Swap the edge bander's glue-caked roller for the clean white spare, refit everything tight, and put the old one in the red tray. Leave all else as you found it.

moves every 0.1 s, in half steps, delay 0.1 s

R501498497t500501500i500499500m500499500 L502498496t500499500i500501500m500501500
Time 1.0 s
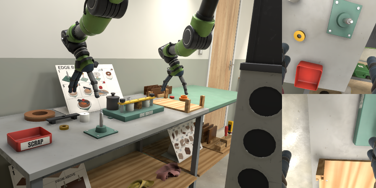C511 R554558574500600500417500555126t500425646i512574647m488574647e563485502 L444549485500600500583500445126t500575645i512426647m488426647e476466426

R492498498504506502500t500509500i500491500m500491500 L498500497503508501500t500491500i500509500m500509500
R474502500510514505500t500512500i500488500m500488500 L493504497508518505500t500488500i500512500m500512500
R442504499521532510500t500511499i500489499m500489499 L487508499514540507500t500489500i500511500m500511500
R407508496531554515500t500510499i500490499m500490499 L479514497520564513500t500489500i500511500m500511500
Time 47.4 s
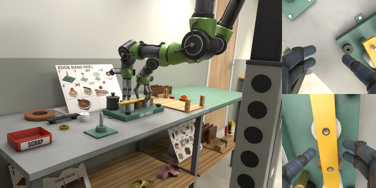C511 R508574582501600500575499434044t500469645i512530646m488530646e599491545 L486559526500600500485500599043t500531645i512470647m488470646e554495452

hold
Rt500504500i500496500m500496500
Rt500511500i500488500m500488500
Rt500511500
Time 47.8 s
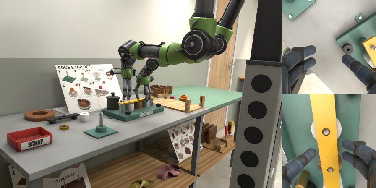C511 R508574582501600500575500434039t500471645i512528646m488528646e599491545 L486559526500600500485500599043t500531645i512470647m488470646e554495452

Rt500503500i500498500m500498500
Rt500513495i500491497m500491497
Rt500525488i500482492m500481492
Rt500531483i500475489m500475489
R502494499t500530484i500476490
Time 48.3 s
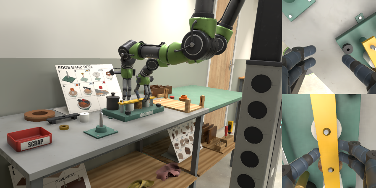C511 R508574582501600500575500434024t500479644i512521646m488521646e599491545 L486559526500600500485500599043t500531645i512470647m488470646e554495452

R502490499i500475490m500474489 L503498498
R503482498t500529485
R503476498
R503470498
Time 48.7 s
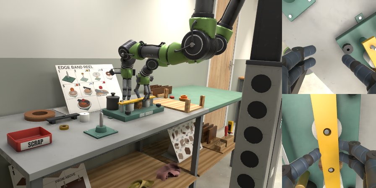C511 R508573582501600500575500434023t500480644i512521646m488521646e599491544 L486559526500600500485500599043t500531645i512470647m488470646e554495452

R503466498
R502460499
R502456499
R502460499
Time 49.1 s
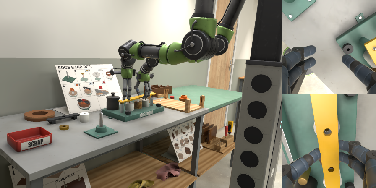C511 R508569582501600500575500434023t500480643i512521646m488521646e601492544 L486559526500600500485500599043t500531645i512470647m488470646e554495452

R503466501
R502476499
hold
hold
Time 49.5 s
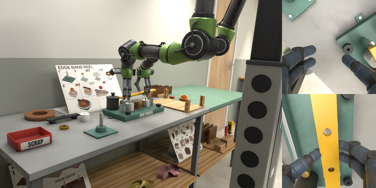C511 R508563582501600500575500434023t500480643i512521646m488521646e602492544 L487559526500600500485500599043t500531645i512470647m488470646e554495452

hold
hold
R504490502 Lt500508500i500492500m500492500
R509482506
R523474521499504503500 Lt500507500
